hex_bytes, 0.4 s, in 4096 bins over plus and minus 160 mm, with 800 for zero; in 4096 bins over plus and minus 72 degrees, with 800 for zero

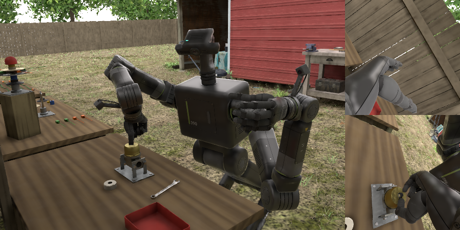R -158 402 1037, 0 100 -1, -2 1 100, 8, tips 18 31 106, 18 64 108, 6 43 74, -10 41 65, -21 39 60. L 146 183 724, -98 -16 6, 6 -1 100, 96, tips 15 12 123, 21 -106 124, 4 -106 125, -13 -107 122, -28 -104 102. Base. Camera 1378, -1 28 96, 100 4 0

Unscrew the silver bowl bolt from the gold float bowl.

8137FF7837F9806B9AEB58008008008008008008008008008008008008008008007FE7FF806800800800000800800800800800800800800800800800800800800800800800800
